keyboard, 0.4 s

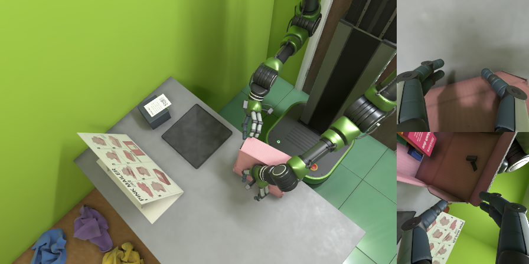R 74 1096 502, -19 27 -94, 39 -86 -33, 61, tips 0 -39 146, 12 38 146, -12 40 147. L 75 1237 326, -26 95 -15, -61 -4 79, 70, tips 0 44 146, 12 -42 146, -12 -43 146. Base. Camera 1304, -10 90 43, 99 12 0

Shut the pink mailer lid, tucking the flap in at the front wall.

R> a8 f1 s11 middle 0 -1 0
